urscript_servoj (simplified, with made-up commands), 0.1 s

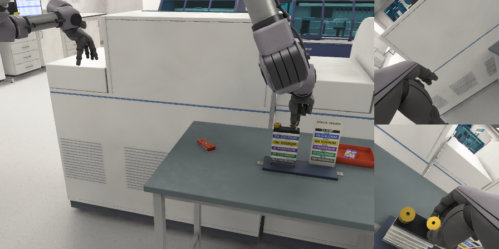R joints -19 26 95 17 -39 13, 371 -432 179, 0 0 -100, 99 -11 0, 18, tips 15 30 124, 22 65 126, 5 61 125, -12 43 55, -28 40 51. L joints -21 44 126 25 -62 28, 397 395 360, 0 0 -100, -100 0 0, 96, tips 15 12 123, 26 -105 124, 5 -106 125, -16 -106 122, -40 -102 103. Torso joints 789. Base. Camera -785 -368 628, 89 26 -38, 27 -96 -1
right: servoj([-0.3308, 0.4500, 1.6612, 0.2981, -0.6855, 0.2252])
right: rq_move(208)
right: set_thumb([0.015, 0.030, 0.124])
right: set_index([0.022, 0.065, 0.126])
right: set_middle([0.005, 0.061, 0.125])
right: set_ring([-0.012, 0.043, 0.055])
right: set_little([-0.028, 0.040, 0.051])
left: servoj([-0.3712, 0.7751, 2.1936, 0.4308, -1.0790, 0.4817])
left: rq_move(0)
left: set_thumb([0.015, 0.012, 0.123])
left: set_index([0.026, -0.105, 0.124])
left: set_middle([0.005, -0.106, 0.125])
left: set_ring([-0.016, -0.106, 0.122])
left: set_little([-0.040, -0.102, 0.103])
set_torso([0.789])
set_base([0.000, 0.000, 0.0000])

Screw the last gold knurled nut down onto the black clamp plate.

right: servoj([-0.3374, 0.4882, 1.6810, 0.4033, -0.6872, 0.1103])
right: rq_move(245)
right: set_thumb([0.017, 0.035, 0.123])
right: set_index([0.021, 0.057, 0.124])
right: set_ring([-0.012, 0.044, 0.055])
left: servoj([-0.3704, 0.7734, 2.1935, 0.4305, -1.0799, 0.4804])
